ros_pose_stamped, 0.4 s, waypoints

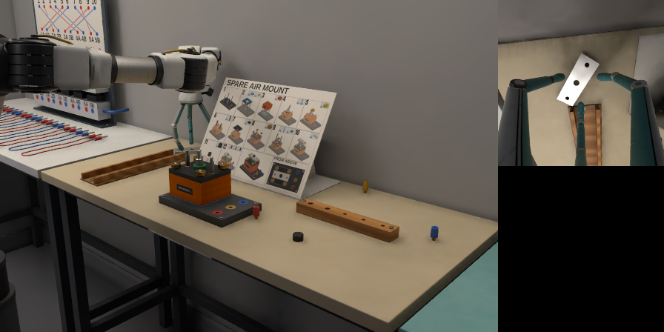R 669 -373 30, 0 0 -100, -93 -37 0, 75, tips 0 -44 199, 38 22 200, -38 22 200. Base. Camera -1061 -883 532, 94 17 -31, 18 -98 -1
pose: {position: {x: 0.6688, y: -0.3726, z: 0.0301}, orientation: {x: 0.827, y: -0.562, z: -0.001, w: 0.000}}
gripper: {position: 0.0752}
thumb: {thumb_x: 0.0000, thumb_y: -0.0443, thumb_z: 0.1994}
index: {index_x: 0.0380, index_y: 0.0222, index_z: 0.1998}
middle: {middle_x: -0.0379, middle_y: 0.0218, middle_z: 0.1997}
base: {forward: 0.0000, left: 0.0000, turn_left: 0.000}

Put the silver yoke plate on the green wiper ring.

pose: {position: {x: 0.6686, y: -0.3714, z: 0.0121}, orientation: {x: 0.826, y: -0.563, z: -0.001, w: 0.000}}
gripper: {position: 0.0578}
thumb: {thumb_x: 0.0000, thumb_y: -0.0340, thumb_z: 0.1994}
index: {index_x: 0.0288, index_y: 0.0170, index_z: 0.1998}
middle: {middle_x: -0.0287, middle_y: 0.0167, middle_z: 0.1998}
base: {forward: 0.0000, left: 0.0002, turn_left: 0.000}
